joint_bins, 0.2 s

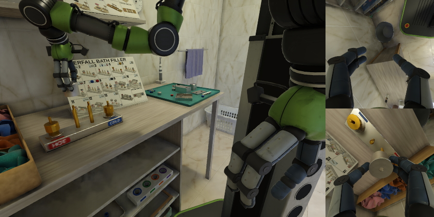R joints 2 15 96 -41 -110 -98, 537 -300 195, 0 3 -100, 15 99 3, 41, tips 0 -29 145, 12 29 146, -12 30 146. L joints 0 -44 136 0 -110 0, 210 220 133, 38 0 -93, -93 0 -38, 60, tips 0 39 145, 12 -38 146, -12 -38 146. Torso joints 768. Base. Camera 382 331 314, -27 -89 -36, -95 30 -2

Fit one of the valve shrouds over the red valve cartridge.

118 144 100 132 145 124 54 128 128 128 128 128 128 128 128 128 128 128 128 128 128 128 122 128 128 128 128 128 128 128 128 128 128 128 128 128
